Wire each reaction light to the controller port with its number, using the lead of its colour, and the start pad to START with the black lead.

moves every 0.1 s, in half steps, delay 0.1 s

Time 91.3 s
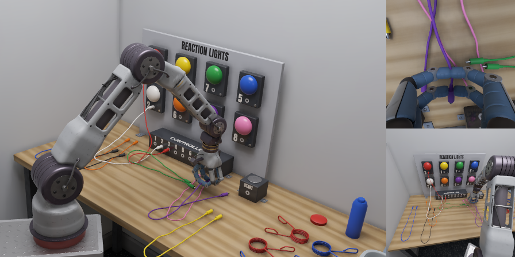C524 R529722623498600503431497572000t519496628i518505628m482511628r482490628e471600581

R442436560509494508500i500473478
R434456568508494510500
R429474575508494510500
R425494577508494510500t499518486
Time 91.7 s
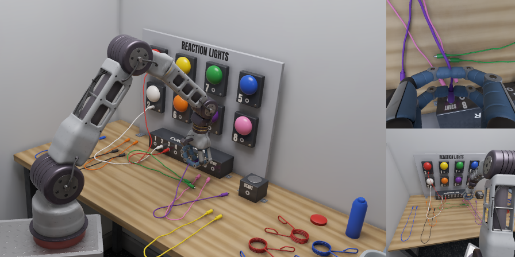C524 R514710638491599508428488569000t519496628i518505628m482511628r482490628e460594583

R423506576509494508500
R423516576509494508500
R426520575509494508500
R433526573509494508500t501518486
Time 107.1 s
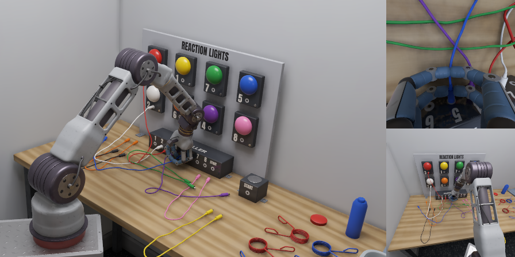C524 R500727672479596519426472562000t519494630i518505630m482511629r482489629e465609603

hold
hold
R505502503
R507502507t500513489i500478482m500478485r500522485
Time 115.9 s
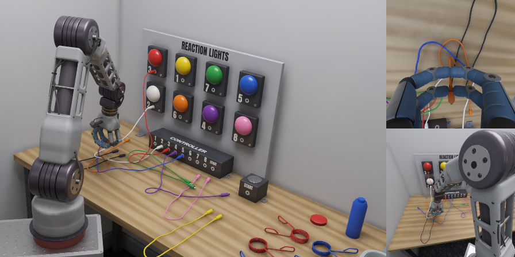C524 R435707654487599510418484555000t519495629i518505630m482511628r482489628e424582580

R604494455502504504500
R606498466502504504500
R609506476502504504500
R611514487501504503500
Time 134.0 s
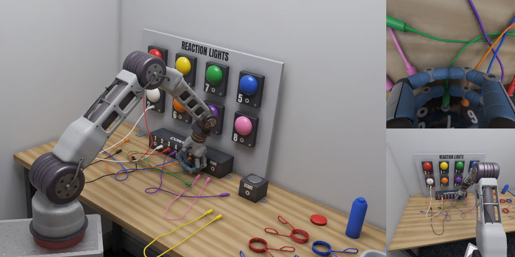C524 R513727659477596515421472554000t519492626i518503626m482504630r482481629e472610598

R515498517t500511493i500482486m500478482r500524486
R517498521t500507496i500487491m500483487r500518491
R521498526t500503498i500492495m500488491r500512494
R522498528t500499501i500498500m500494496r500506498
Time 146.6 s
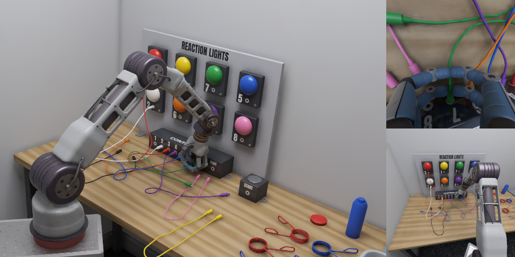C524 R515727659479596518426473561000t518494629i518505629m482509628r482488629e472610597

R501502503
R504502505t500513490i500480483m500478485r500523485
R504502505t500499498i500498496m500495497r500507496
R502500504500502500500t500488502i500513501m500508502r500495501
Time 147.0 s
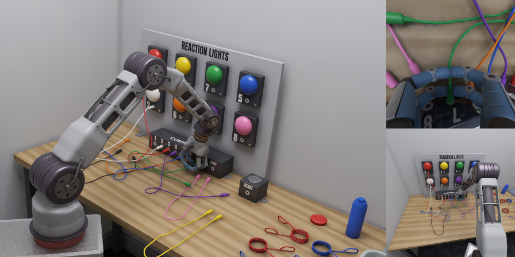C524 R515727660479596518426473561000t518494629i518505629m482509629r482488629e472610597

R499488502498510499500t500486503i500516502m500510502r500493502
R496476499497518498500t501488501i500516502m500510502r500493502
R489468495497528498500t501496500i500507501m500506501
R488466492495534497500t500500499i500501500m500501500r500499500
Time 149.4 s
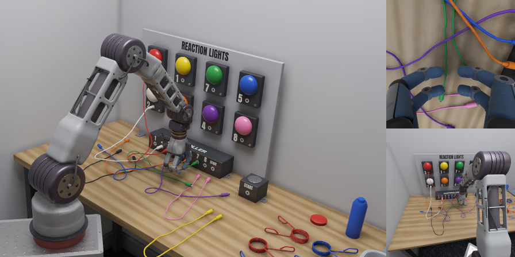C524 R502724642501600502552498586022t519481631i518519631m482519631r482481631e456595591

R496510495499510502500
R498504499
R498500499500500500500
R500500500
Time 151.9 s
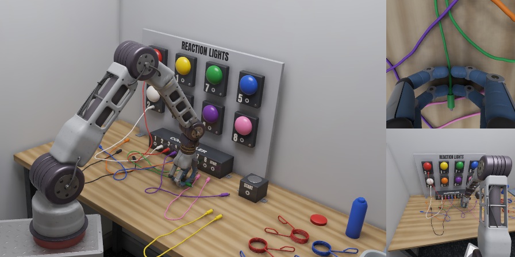C524 R507732636490599509567500575000t519491631i518507631m482509631r482489631e466600589

R497502501t500504500i500497500
R489500505502506501500t500500499i500499499m500498499r500502499
R480500511502512501500t500505496i500490494m500489495r500511495
R479500510500512500500t500513490i500479484m500478485r500522486
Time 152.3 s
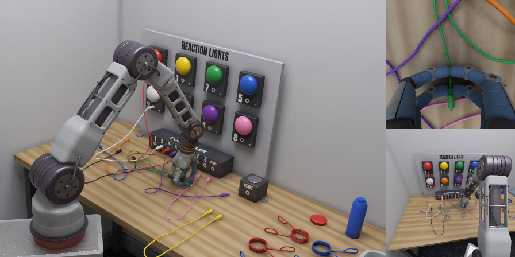C524 R505732637490599510570500572000t519492631i518506631m482509630r482490630e465599589

R482502505500510500500t500520483i500471473m500470474r500530475
R490500500t500521482i500470471m500470473r500530474
Ri500469471m500470475r500530475
Rt499520483i500470473m500475479r500525479
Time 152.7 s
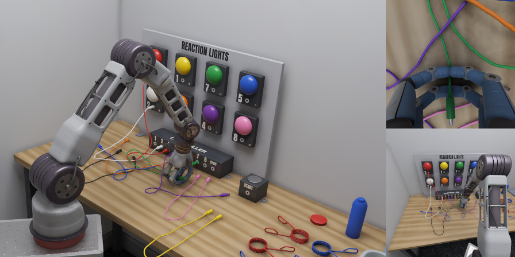C524 R503732638491599511573499568000t519494630i518505631m482504628r482494628e463599589

Rt499516488i500475479m500479484r500522484
Rt499512491i500481485m500483488r500518488
Rt500510494i500483489m500486491r500515491
Rt500505496i500490492m500492494r500509494
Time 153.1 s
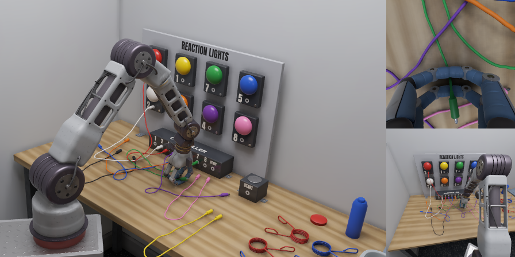C524 R503732638491599511573500568000t518494630i518504630m482504629r482494629e463599589

Rt500495500i500504498m500505500r500497499
Rt500488501i500514500m500514502r500488501
Rt500488502i500514501m500514502r500487502
Rt500492501r500490502
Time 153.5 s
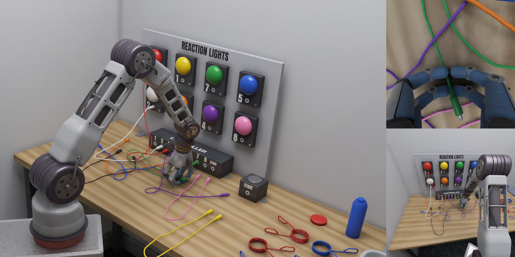C524 R503732638491599511573500568014t518484631i518514630m482515630r482485630e463599589

hold
Ri500502500
hold
Rr500498501
R500500500498500499500
R502500497493500493500
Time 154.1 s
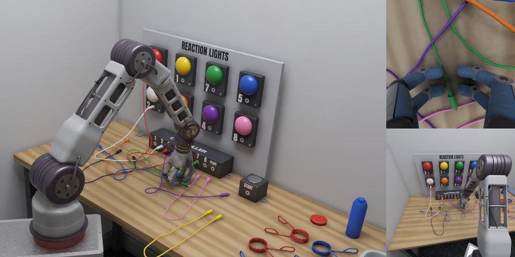C524 R503732638491599511573500568022t518481631i518519631m482519630r482482630e463599589

R506500495488500489500
R506504495486500488500
R506508495488500489500r500501500
R502508497493500493500
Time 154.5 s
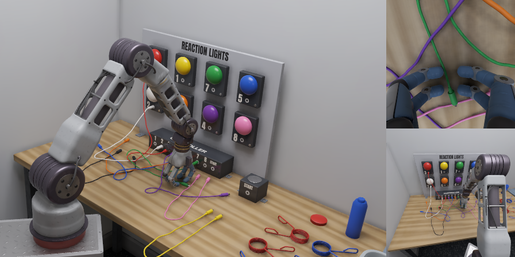C524 R504733636498600502573500569022t518481631i518519631m482519630r482480631e461599591

hold
hold
R504502501
R508500503
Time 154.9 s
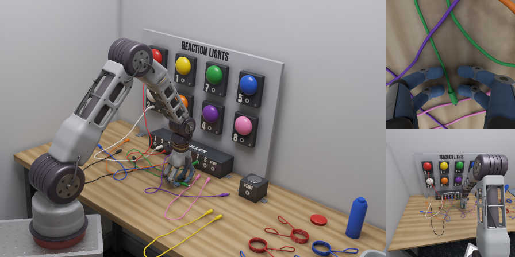C524 R505733636500600500573500569021t518481630i518519631m482519630r482481630e461599592

R509500501t501499500
R506502499
R504502498
Rr500499500
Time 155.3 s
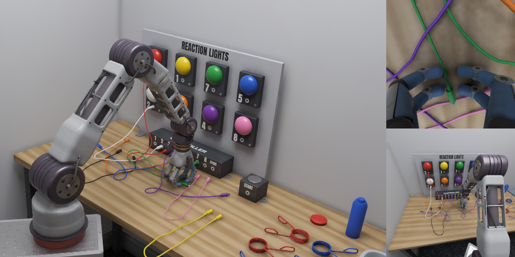C524 R506733636500600500573500569022t519481630i518519631m482519630r482481630e462599592

Rt499500500
hold
Rt499502500i500498500m500498500r500501500
Rt500505500i500495500m500495500r500504500
hold
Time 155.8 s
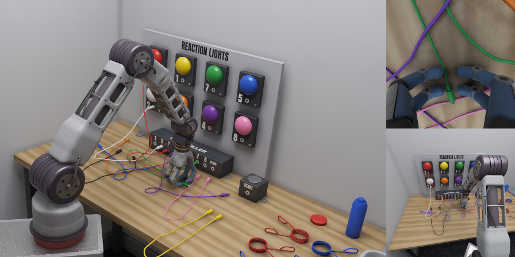C524 R506733636500600500573500569018t518483630i518517630m482517630r482482630e462599592

Rt500504500i500495500m500495500r500504500
Rt500503500i500495500m500495500r500504500
Ri500495500m500495500r500504500
Rt500503500i500495500m500500501r500500501
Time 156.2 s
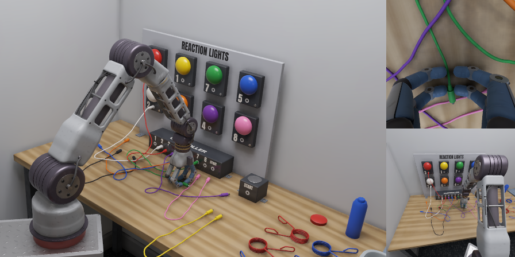C524 R506733636500600500573500569008t518487630i518511630m482512631r482486630e462599592

Rt500503500i500495500m500501500r500499500
Rt500504500i500495500
Rt500504500i500495500
Rt500504500i500495500
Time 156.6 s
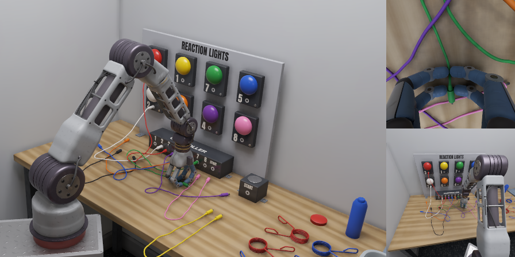C524 R506733636500600500573500569000t518491631i518507631m482513631r482485630e462599592

Rt500504500i500495500
Rt500500499i500498499m500499500r500501500
Rt500509494i500486490m500486492r500514493
Rt500517487i500475479m500475483r500525483
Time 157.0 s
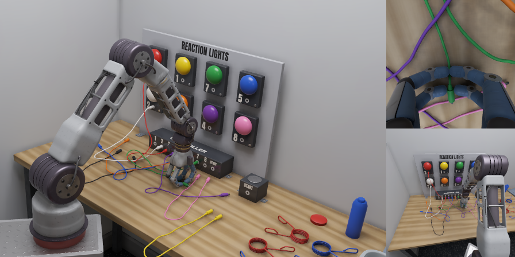C524 R506733636500600500573500569000t518491631i518506631m482512630r482487630e462599592

Rt500522482i500469471m500470475r500530476
R500498500m500471476
R498474499498494499500
R498448499497484498500m500472477r500529478
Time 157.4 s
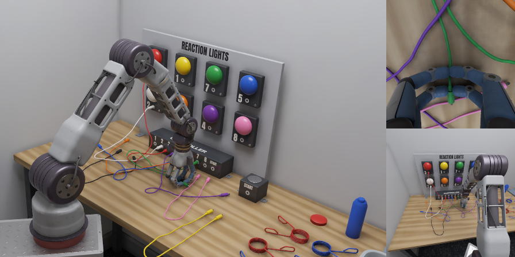C524 R506731636500600500572500570000t518493630i518505630m482510629r482488629e461598591

R501428503496474495500
R502422508496468495500
R502426511496464495500
R505434511495462494500
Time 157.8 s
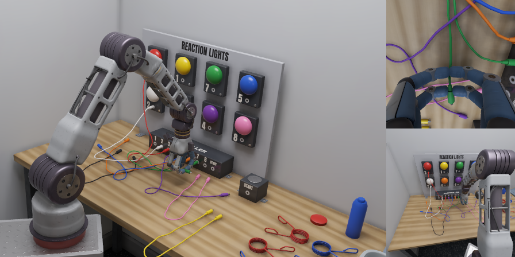C524 R506716637504600498555499584000t518493630i518505630m482510629r482488629e454592586

R505438511495462494500
R504438512497462493500
R505440513497464493500
R505440513497464493500
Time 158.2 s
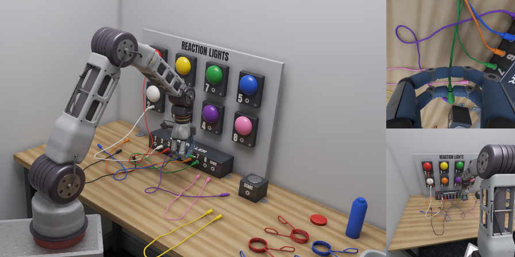C524 R508703639510600497530500595000t518493630i518505630m482510629r482488629e449589583

R507440515497464493500
R505438513500462493500
R505440513500462493500
R506440516500462493500
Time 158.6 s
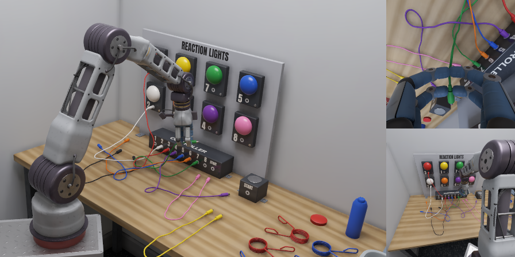C524 R509690642515599500503499600000t518493630i518505630m482510629r482488629e444586579

R506442516500464493500
R506440516500464493500
R506442516500464493500
R505442518500462493500
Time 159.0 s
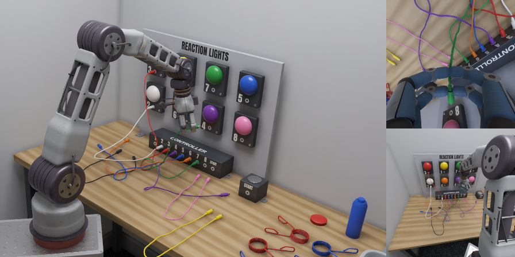C524 R510678646519598505476500597000t518493630i518505630m482510629r482488629e441583576

R506440519503462492500
R507440522503464492500
R507442522503464495500
R509448526503462495500
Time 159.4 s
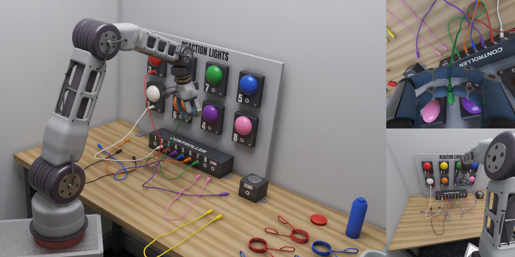C524 R512667650522597511454500589000t518493630i518505630m482510629r482488629e439582573

R521452534505462493500
R528462544505464493500
R537476552503470495500
R540488554502474497500
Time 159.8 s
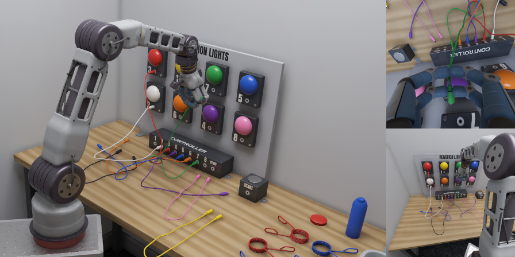C524 R517657660522595521430500572000t518493630i518505630m482510629r482488629e442584576

R538498548502480497500
R530500538504486498500
R517500521503492499500
R507500507
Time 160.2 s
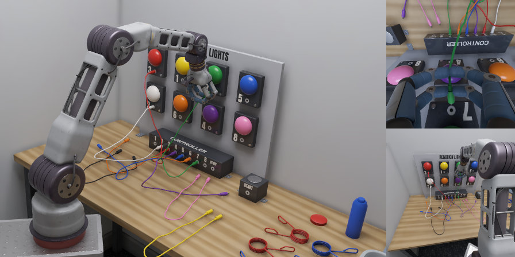C524 R523657668520595524423500563000t518493630i518505630m482510629r482488629e448588582

hold
hold
hold
hold
hold
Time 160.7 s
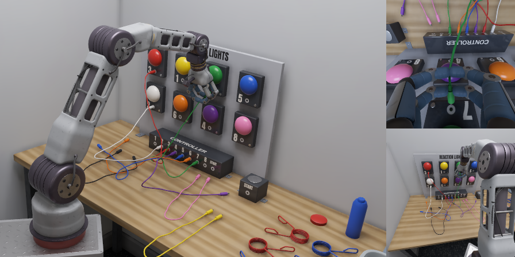C524 R524657668520595525422500563000t518493630i518505630m482510629r482488629e448588582

R506496509500504500500
R513494516500506500500
R514494519
R510494514
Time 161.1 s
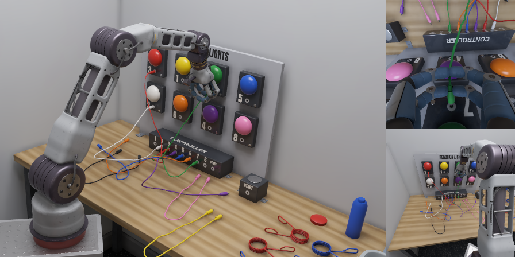C524 R526656670521595524424500565000t518493630i518505630m482510629r482488629e450590585

R506490509
R505482506
R506478509
R508476510
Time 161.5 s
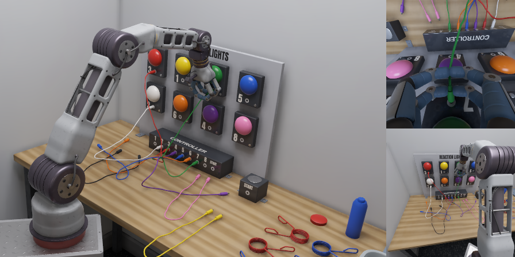C524 R526654671520595524424500565000t518493630i518505630m482510629r482488629e451591586

R511478512m500471476r500529477
R513482514
R511490515
Rr500530476
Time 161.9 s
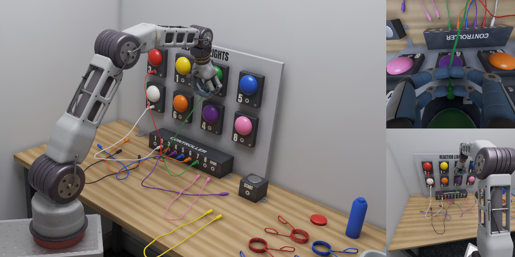C524 R527652672520595523424500565000t518493630i518505630m482510630r482488630e452592587

R509492511
R508492510
R501494503
R495494494
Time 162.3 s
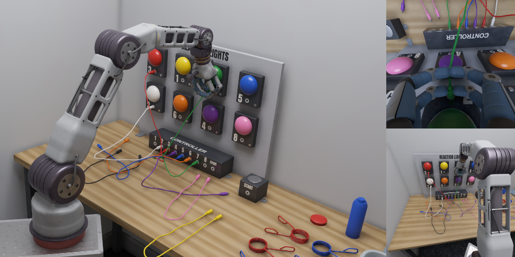C524 R527652672520595524424500565000t518493630i518505630m482511630r482488630e452592587

R495494494m500470474
R496494495
hold
hold
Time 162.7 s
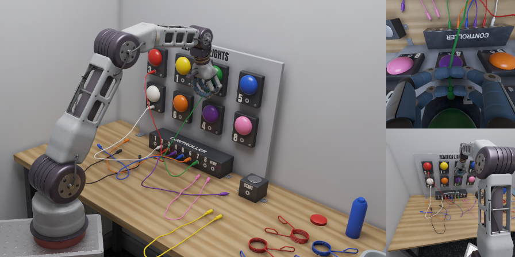C524 R527652672520595524424500565000t518493630i518505630m482511631r482488630e451591586

R502494501
R505492506
R509492511r500530475
R511492515
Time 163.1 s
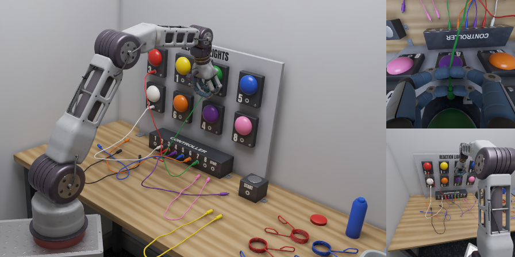C524 R527652672520595523424500565000t518493630i518505630m482511631r482488630e452592587

R511492515
R508494513
R504494508
R501494503
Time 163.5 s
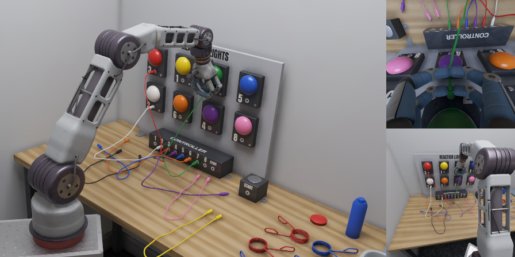C524 R527652672520595524424500565000t518493630i518505630m482511631r482488630e452592587

R500494500
hold
hold
R505496506i500469472m500470474r500529475
R508496510t500514489i500478481m500477482r500522483
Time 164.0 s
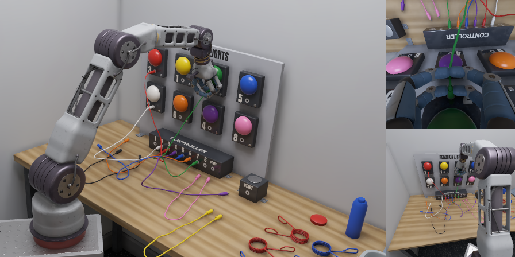C524 R527652672520595524424500565000t518493630i518505630m482511631r482488630e452591587

Rt500500497i500497495m500494494r500507495
R505492506t500490500i500512500m500507500r500494500
R492476490t500488501i500515501m500509501r500492501
R474464467497498501500t500489502i500516502m500509502r500492502
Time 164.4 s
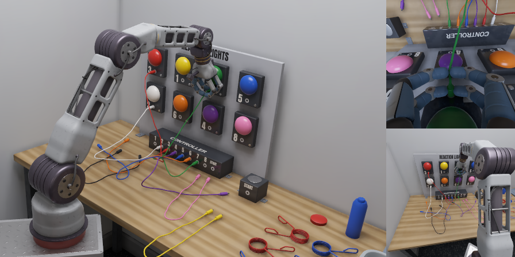C524 R527650672521595524424500565013t518484630i518513630m482515630r482485630e451591586

R452470440495496504500t500496501i500507501m500505501r500496501
R437486422494494505500i500501500m500501500
R430496411493494507500
R432508412491492506500
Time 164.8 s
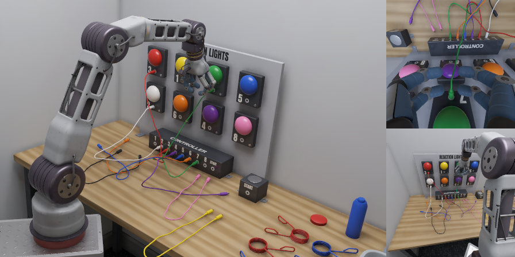C524 R515646657517596522422500562023t518480631i518520631m482519631r482481631e441583574

R441530416491492506500
R454554422490492508500
R475580437490492508500
R493596454490492508500
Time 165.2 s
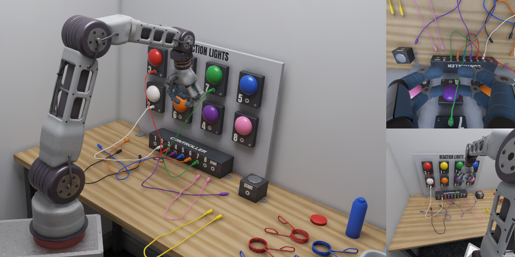C524 R505657641512598516418500558023t518480631i518519631m482519631r482481631e433579564

R509604470490492508500
R516608480491492506500
R521610483492492504500
R521608483492494504500
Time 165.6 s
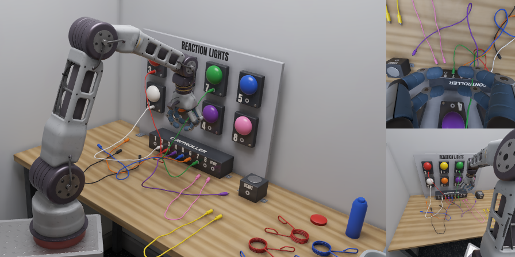C524 R507676636507599511415500553023t518480631i518519631m482519631r482481631e437580567

R520608485492494504500
R520610485492494504500
R521610483492492504500
R520608485493492503500
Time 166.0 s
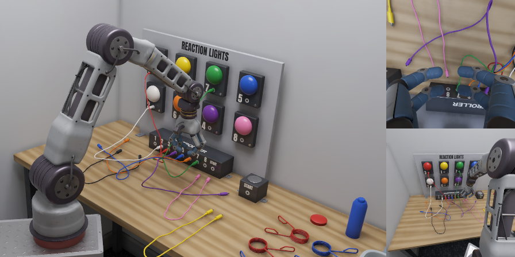C524 R512702632502600505413499548023t518480631i518519631m482519631r482481631e451587577

R520604492493494503500
R518598498493496503500
R515578506494496501500
R512556511
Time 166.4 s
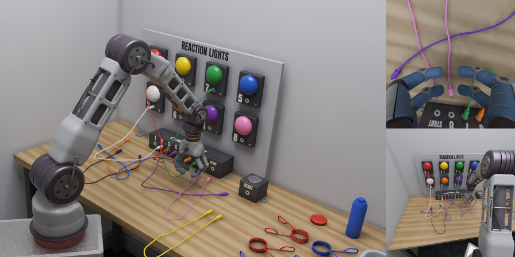C524 R515722631500600501411500545023t518480631i518519631m482519631r482481631e462596585

R506528509
R503510502500500500500
hold
hold
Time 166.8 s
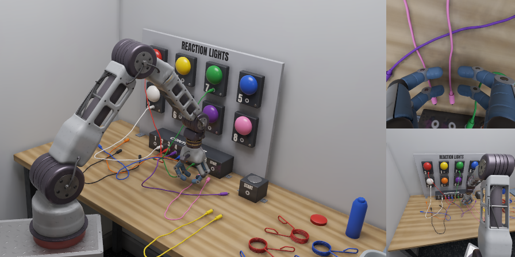C524 R516726632500600500411500545023t518480631i518519631m482519631r482481631e464598587

R504502515500498500500
R511506530500494500500
R516512540500492500500
R516516540500494500500
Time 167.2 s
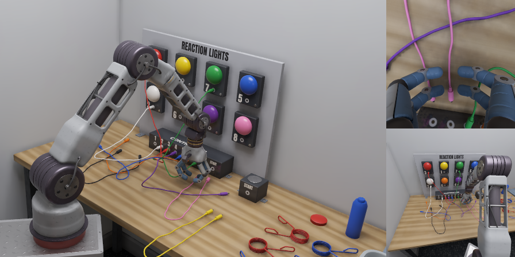C524 R519727637500600500409500542023t518480631i518519631m482519631r482481631e466601590

R510522531500496500500
R503522517
R493516507
R487510505
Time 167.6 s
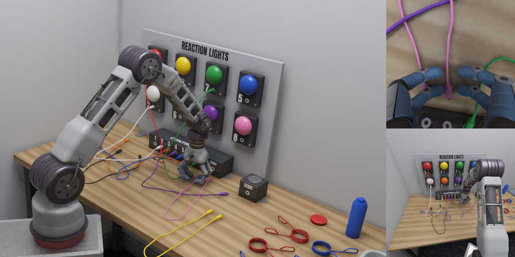C524 R519732641500600500408500540023t518480631i518519631m482519631r482481631e468605594

R491508503
R500512500
hold
R503504499
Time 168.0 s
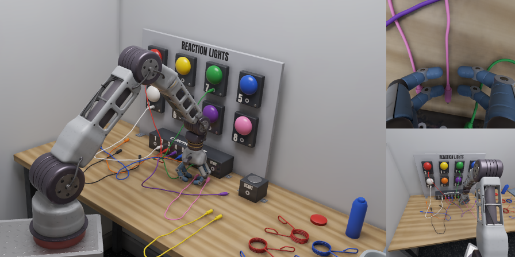C524 R518733642500600500408500540022t518481630i518519630m482519630r482481631e468605595

hold
hold
Rt501502500i500499500m500498500r500502500
Rt500505500i500495500m500495500r500505500
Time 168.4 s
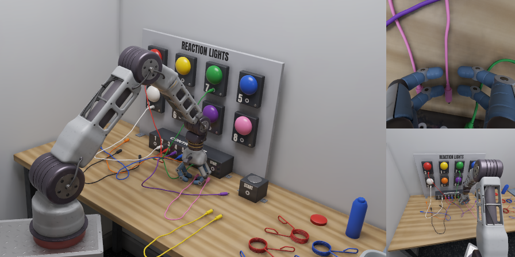C524 R518733642500600500408500540022t518481630i518519630m482519630r482481630e468605595

hold
Rt500504500m500495500r500505500
Ri500496500m500495500r500505500
Rt500502500i500496500m500495500r500505500
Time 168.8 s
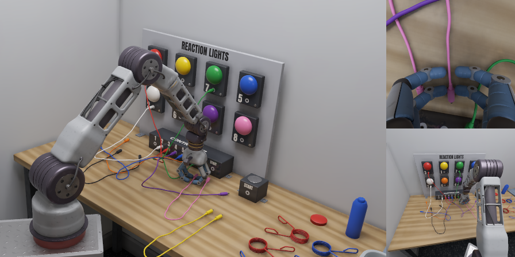C524 R519733642500600500408500540011t518487630i518514630m482513630r482487630e468605595

Rt500503500i500496500m500501500r500499500
Rt500503501i500496501m500501500r500499500
Rt500504501i500496501
Rt500504500i500496500
